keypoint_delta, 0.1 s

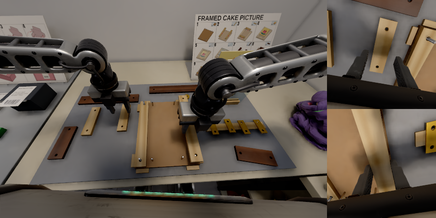R 93 342 170, -5 100 -1, 100 5 6, 35. L -166 340 252, 0 100 0, 100 0 5, 51. Base. Head 2 53. Camera 406, 0 80 60, 100 0 0

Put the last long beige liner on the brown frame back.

R500514500510501501490500499 L500500500 B500500500 E500500
